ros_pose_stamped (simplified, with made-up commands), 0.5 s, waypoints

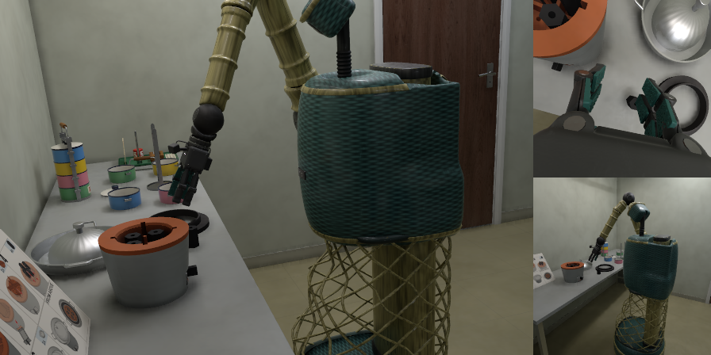R 574 20 189, 45 3 -89, 7 -100 0, 62. Base. Camera 686 1503 639, -23 -93 -27, -96 26 -8
pose: {position: {x: 0.5736, y: 0.0205, z: 0.1887}, orientation: {x: -0.972, y: -0.033, z: -0.234, w: 0.008}}
gripper: {position: 0.0624}
base: {forward: 0.0000, left: 0.0000, turn_left: 0.000}

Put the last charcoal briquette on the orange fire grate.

pose: {position: {x: 0.5414, y: -0.0470, z: 0.1195}, orientation: {x: -0.950, y: 0.210, z: -0.227, w: -0.051}}
